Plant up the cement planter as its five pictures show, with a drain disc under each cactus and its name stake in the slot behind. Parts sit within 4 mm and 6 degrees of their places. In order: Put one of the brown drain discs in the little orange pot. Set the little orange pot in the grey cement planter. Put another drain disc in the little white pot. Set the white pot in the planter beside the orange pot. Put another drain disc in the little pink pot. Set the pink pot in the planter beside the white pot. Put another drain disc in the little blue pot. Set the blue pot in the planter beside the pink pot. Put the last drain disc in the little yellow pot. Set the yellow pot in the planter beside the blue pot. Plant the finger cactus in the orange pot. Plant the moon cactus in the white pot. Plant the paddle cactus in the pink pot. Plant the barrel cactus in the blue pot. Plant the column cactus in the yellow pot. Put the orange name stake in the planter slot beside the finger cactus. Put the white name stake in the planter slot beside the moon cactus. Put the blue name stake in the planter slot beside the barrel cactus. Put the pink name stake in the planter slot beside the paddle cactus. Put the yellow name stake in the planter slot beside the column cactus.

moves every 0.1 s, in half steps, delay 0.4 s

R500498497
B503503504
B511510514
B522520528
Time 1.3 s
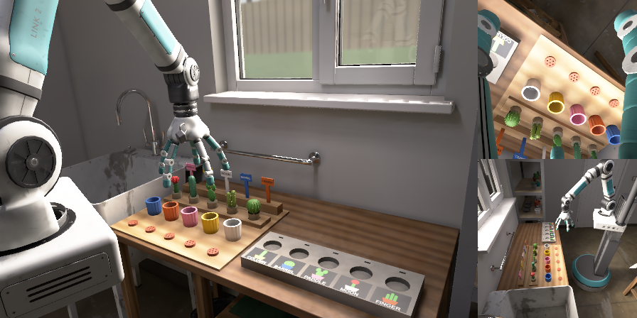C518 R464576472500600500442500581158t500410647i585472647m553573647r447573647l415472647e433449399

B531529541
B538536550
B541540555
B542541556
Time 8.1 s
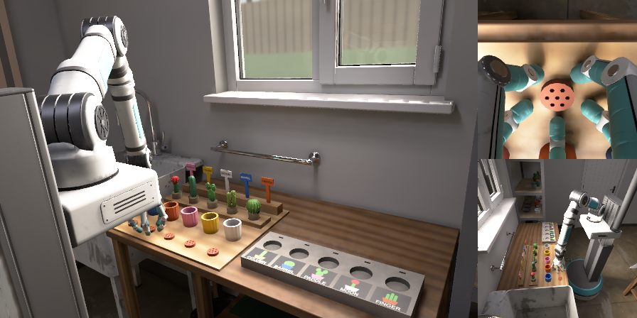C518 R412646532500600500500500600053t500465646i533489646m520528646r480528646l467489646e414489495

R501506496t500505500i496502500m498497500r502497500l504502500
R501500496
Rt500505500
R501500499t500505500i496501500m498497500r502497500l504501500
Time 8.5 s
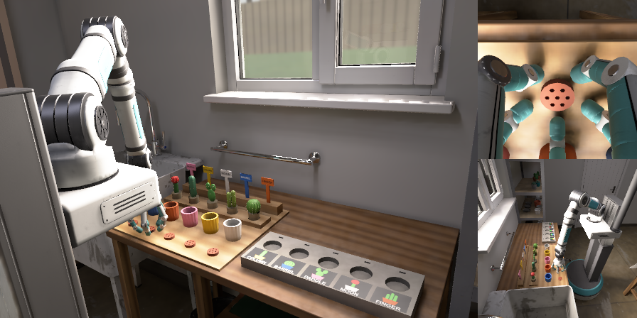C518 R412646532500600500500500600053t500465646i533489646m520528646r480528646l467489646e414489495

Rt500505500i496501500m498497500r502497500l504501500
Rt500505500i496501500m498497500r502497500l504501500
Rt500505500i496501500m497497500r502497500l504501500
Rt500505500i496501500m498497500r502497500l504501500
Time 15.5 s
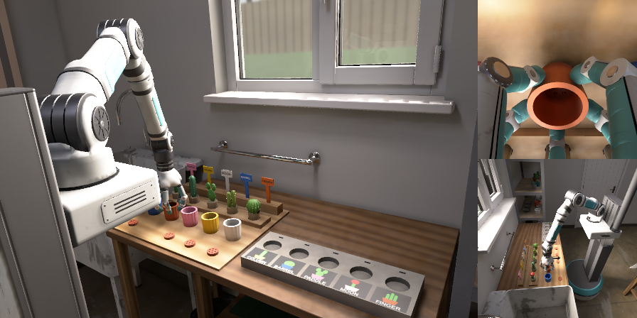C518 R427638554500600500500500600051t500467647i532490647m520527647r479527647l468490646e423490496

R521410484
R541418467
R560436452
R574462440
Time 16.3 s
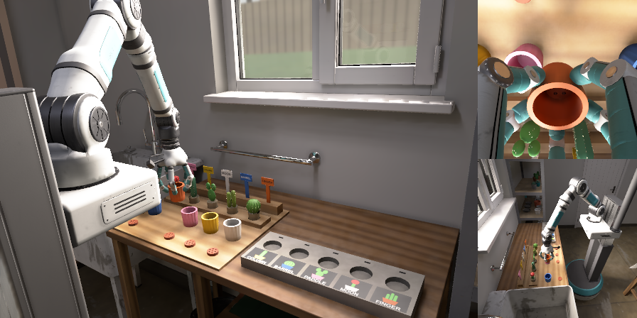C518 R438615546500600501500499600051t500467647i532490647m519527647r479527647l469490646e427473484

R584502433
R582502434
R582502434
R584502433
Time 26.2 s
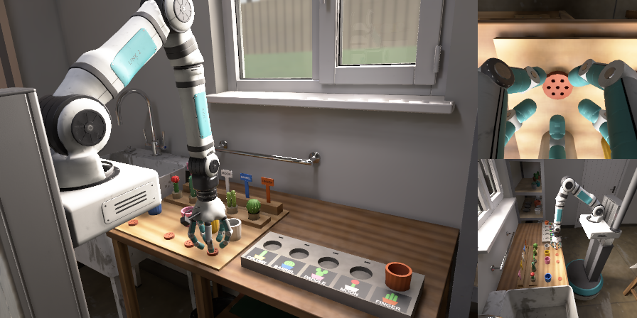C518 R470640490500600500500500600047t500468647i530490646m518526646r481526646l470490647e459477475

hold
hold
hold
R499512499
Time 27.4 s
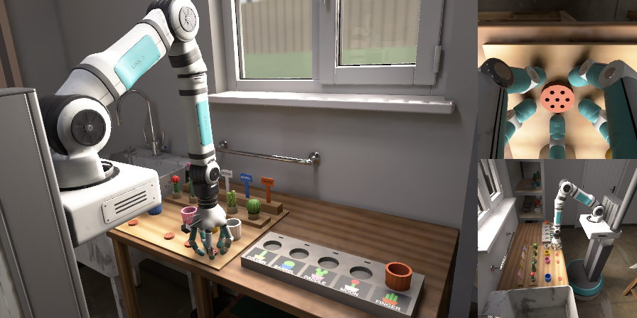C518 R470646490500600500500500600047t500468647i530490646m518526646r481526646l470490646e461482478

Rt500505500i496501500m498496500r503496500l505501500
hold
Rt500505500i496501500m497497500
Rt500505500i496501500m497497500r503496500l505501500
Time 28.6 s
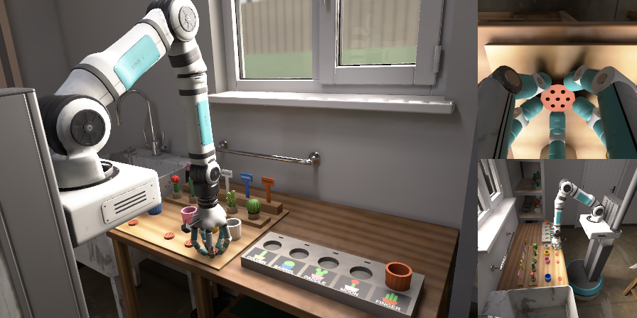C518 R470646490500600500500500600033t500476648i523492647m515520647r486520647l477493647e461482478

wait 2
R500492497
R500480497
R500466497m495494497
R500452500
R510440512r505494497
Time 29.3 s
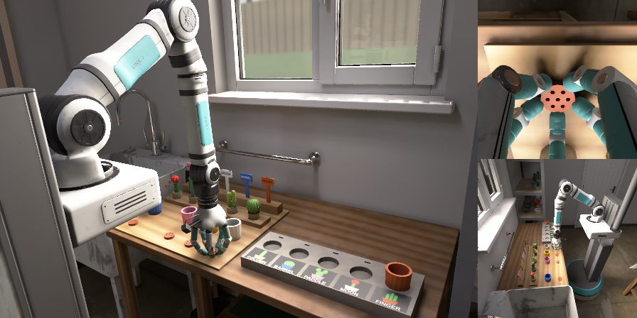C518 R470646490500600500500500600031t500477646i523492646m514519646r486519646l478493646e461483478

R524434527
R542452549
R554476566
R555488570
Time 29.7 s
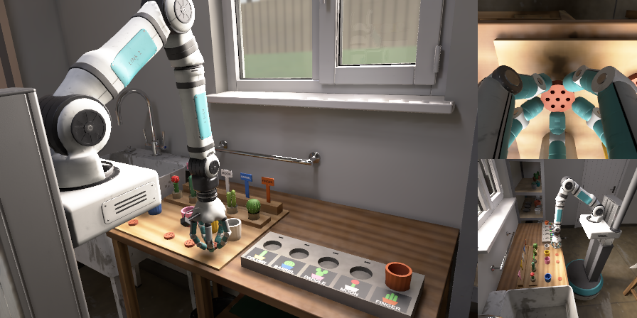C518 R470639490500600500500500600031t500477647i523492646m514519646r486519646l478493646e459476475

R548492563
R531506540
R515522516
R506516505
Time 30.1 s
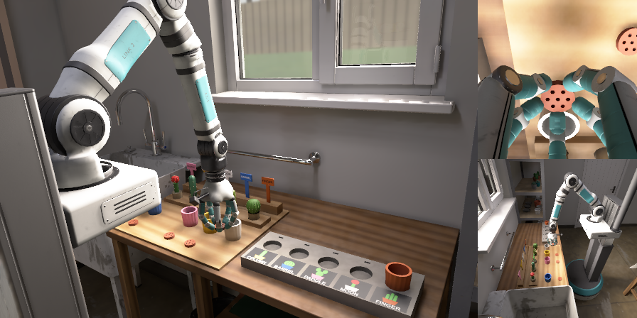C518 R478629501500600500500500600031t500477647i523492646m514519646r486519646l478493646e457471471

hold
R500498497
hold
hold
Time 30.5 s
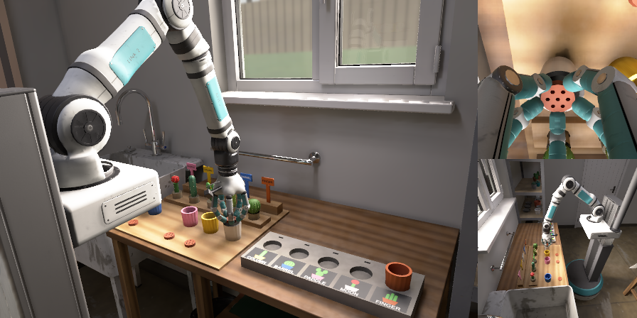C518 R485631511500600500500500600031t500477647i523492646m514519646r486519646l478493646e459476474

R500500500
hold
R500498500
hold
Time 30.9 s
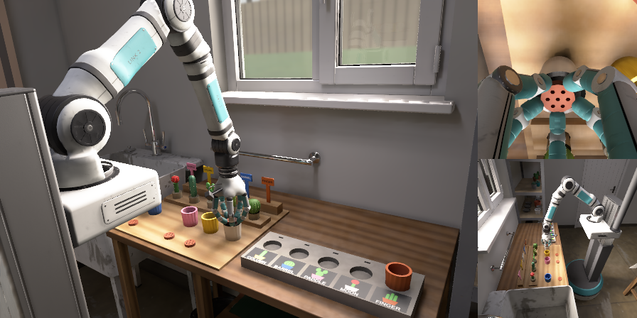C518 R485632511500600500500500600031t500477647i523492646m514519646r486519646l478493646e460477475

hold
hold
Rt500503499i497501499m498497499r502497499l503501499
Rt500501500i499500500m500499500r500499500l501500500
Rt500499500i501500500m500501500r500501500l499500500
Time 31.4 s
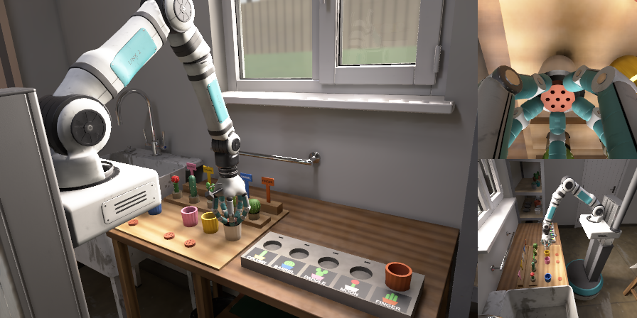C518 R485632511500600500500500600031t500477647i523492646m514519646r486519646l478493646e459477475

Rm500501500r500501500
Rt500499499i501500499m500501499r499501499l499500499
Rt500499500i501499500m501501500l499499500
Rt500495500i505498500m503504500r497504500l495498500
Rt500492500i508497500m505506500r495506500l492497500
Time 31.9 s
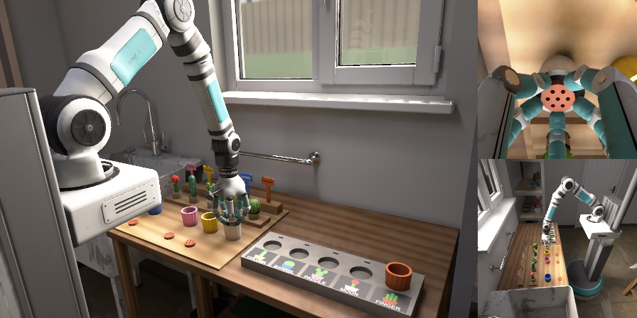C518 R485632511500600500500500600034t500476647i524492647m515521647r485520647l477492647e459477475

Rt500489500i511497500m506509500r494509500l489497500
Rt500489500i512497500m507510500r493509500l489497500
Rt500488500i512497500m507510500r493510500l488497500
Rt500492500i508498500m505506500
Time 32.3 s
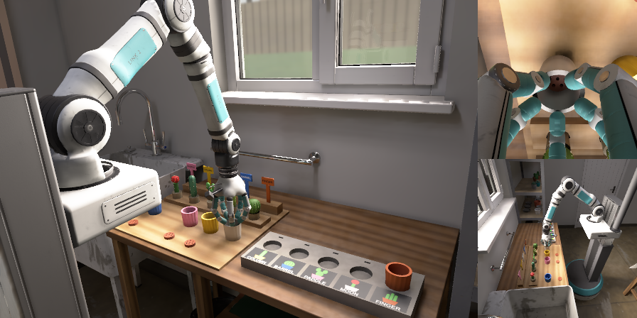C518 R485632511500600500500500600040t500473647i526491646m516523647r484522646l474491646e459477475

hold
Ri501499500m501501500l498499500
R500506497
R500518497
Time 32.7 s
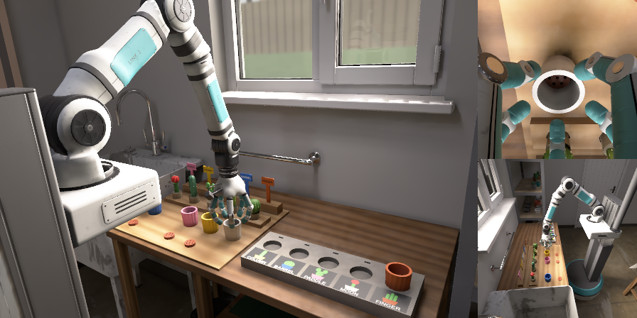C518 R485632511500600500500500600066t500459647i539487646m524534647r476533646l462488646e459477475

R499524499
R499522499
R500516497
hold
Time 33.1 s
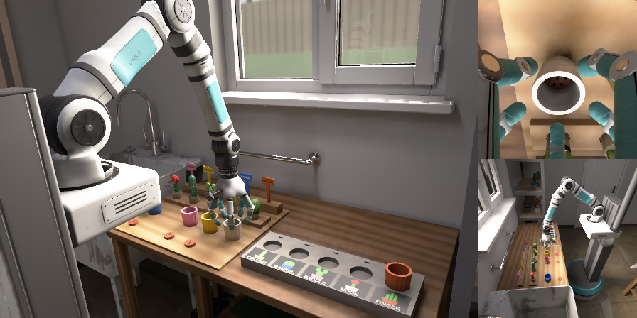C518 R485633511500600500500500600072t500456647i542486646m526535647r474536646l458487646e460478475

hold
hold
R501498499500498500500
hold
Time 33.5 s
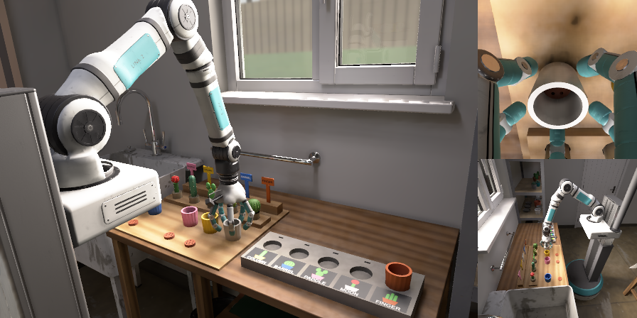C518 R485638511500600500500500600072t500456647i542486646m526535647r474536646l458487646e461481477

hold
Rt500504500i497501500m498497500r502497500l503501500
Rt500506500i496502500m497496500r503496500l504501500
Ri496502500m497496500l504501500
Rt500506500i496502500m497496500r503496500l504501500
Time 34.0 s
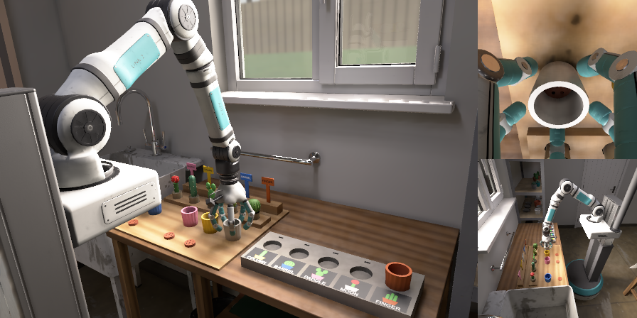C518 R485637511500600500499500600072t500456647i542486646m526535647r474536646l458487646e461482477

Rt500506500i496501500m497496500r503496500l504501500
Rt500506500i496501500m497496500r503496500l504502500
Rt500506500i496501500m497496500r503496500l504502500
Rt500500499i496501500m499500500r503496500l504501500
Rt500500499i499500500r500501500l504501500
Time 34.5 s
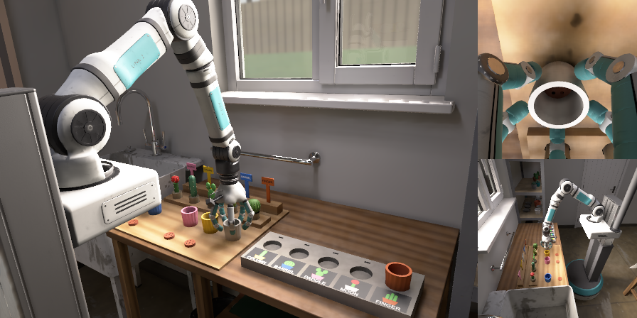C518 R485637511500600500499500600061t500462647i538488646m523531647r477532646l462488646e461482477

Ri501500500m500500499l504501500
Rt500502500i498501500m498497499r502498499l501500500
Rt500506498i492503497m495492497r506492497l506502497
Rt500510496i485504495m491487495r509487495l511504495
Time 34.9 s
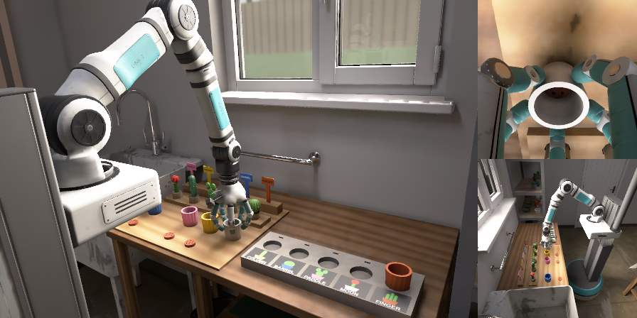C518 R485637511500600500499500600054t500466647i534489647m521529647r479529647l467489646e461482477

Rt500512495i483505493m490486493r510486493l515505493
R500486497i484505494r510487494l514505495
R503462494t500511496m490487494
R520448481l513504495
R547452461
R570464445
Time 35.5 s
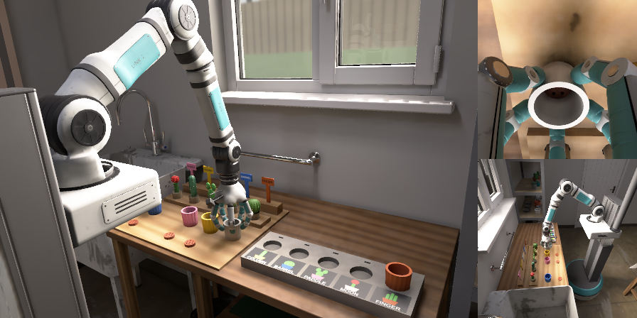C518 R485637511500600500499500600051t500467646i533489646m520528646r480527646l469490646e461482477

R581480436
R584492433
R584496433
R582494432
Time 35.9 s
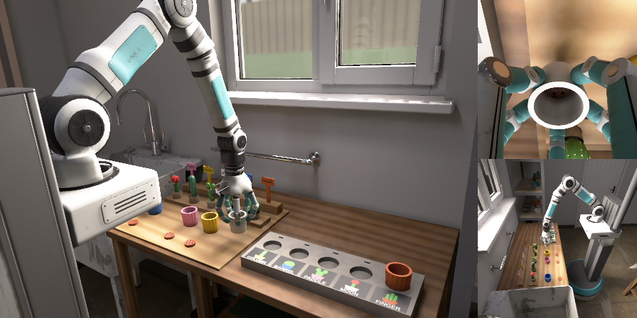C518 R492628506500600500499500600051t500467646i533490646m520528646r480527646l469490646e462475471

R582494432
R584494433
R584496433
R584494433
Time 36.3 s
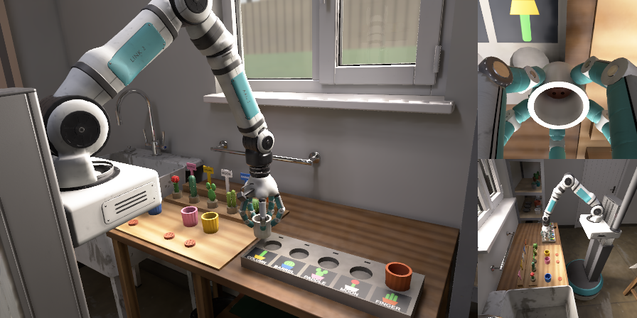C518 R511626492500600500499500600051t500467646i533490646m520528646r480527646l469490646e471474461

R582494432
R581494433
R582494434
R582494434i484504494r511488494
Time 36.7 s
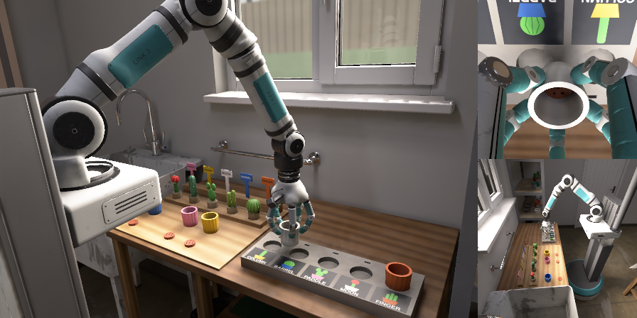C518 R530625477499600500499500600051t500467646i533490646m520528646r480527646l469490646e480477452

R581494433
R579494435
R577496437
R558508452
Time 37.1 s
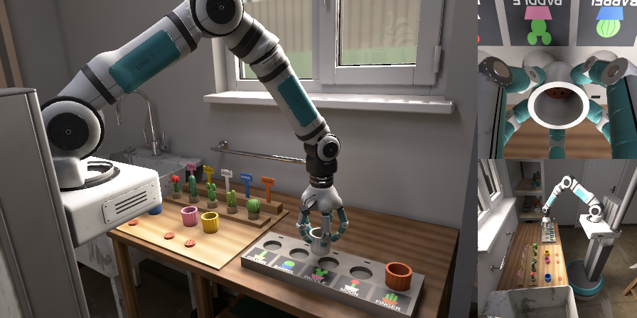C518 R549625463499600500499500600051t500467646i533490646m520528646r480527646l469490646e488482443

R529524475
R508524494
R500510500
hold
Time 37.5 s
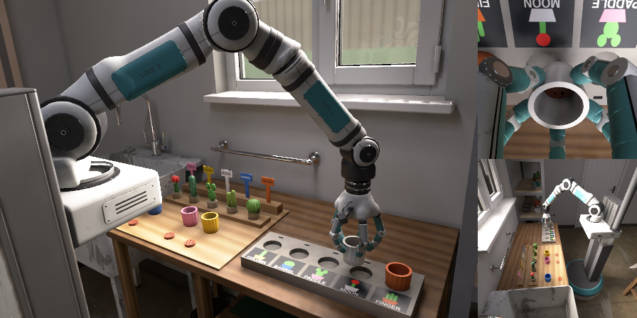C518 R567624449499600500499500600051t500467646i533489646m520527646r480527646l469490646e495489434

R496498499
hold
hold
R496496502
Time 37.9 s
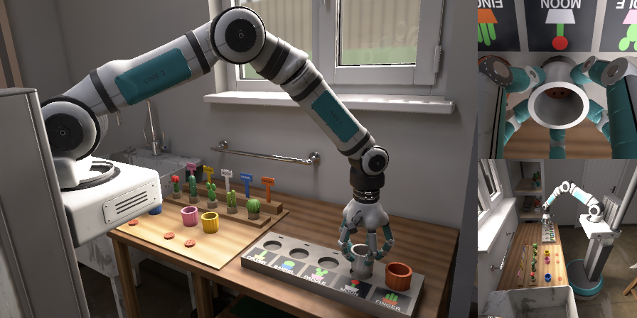C518 R569629447500600500499500600051t500467646i533489646m520527646r480527646l469490646e498495433

R494496503
hold
hold
hold
R497500497
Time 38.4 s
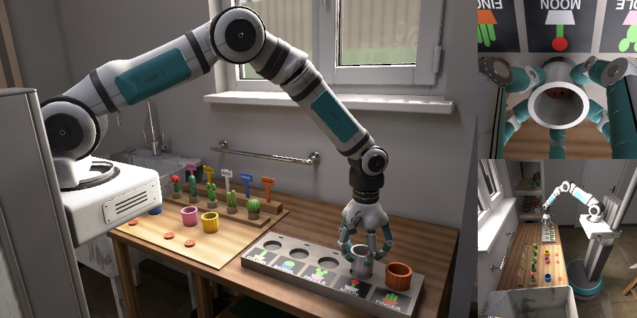C518 R569629447500600500499500600051t500467646i533489646m520527646r480527646l470490646e498494433

R497506497
R499512499i484504494m490488495l514503494
R497514500
R497514500
R497512500
